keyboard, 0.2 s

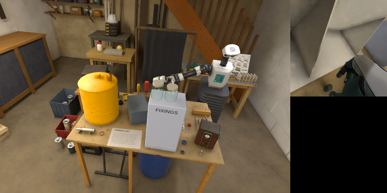R 221 980 1319, 0 100 0, 43 0 -90, 20, tips 15 22 125, 15 72 126, 6 43 74, -10 40 66, -21 39 59. Base. Camera 1038, 3 57 82, 100 -5 0

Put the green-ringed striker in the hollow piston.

> s1 e1 x2 thumb 0 1 -1 index 0 -3 0 middle 0 0 -1
